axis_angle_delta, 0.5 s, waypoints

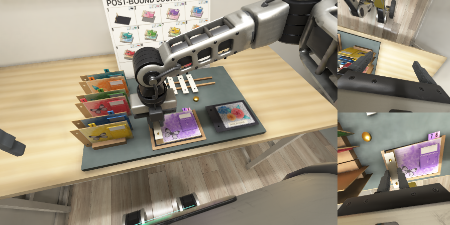R 360 -47 850, 0 0 -100, -6 -100 0, 21. L 280 270 1000, 0 0 -100, 0 100 0, 110. Base. Head -15 54. Camera 110 -19 1251, 56 -15 -81, -26 -96 0

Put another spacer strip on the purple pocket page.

right position: 0.0 0.0 -0.5; gripper: 0.0
left position: 0.0 0.0 0.0
base: 0.0 0.0 0.0
head: 0.1 0.0
